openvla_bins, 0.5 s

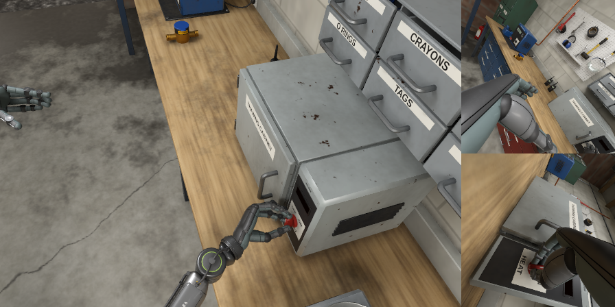R 151 195 952, 98 3 20, -7 -87 49, 10, tips 17 40 147, 24 64 149, 5 73 149, -15 64 145, -32 66 130. L -542 -119 923, 94 32 9, -16 68 -72, 114, tips 18 13 147, 25 -124 148, 5 -124 149, -15 -125 145, -33 -123 122. Camera 1867, 3 -62 -78

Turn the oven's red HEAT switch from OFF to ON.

128 127 127 188 110 143 0 127 125 130 129 128 128 128 128 129 128 127 128 128 127 128 127 128 128 128 128 128 255 128 128 128 128 128 128 128 128 128 128 128 128 128 128 128
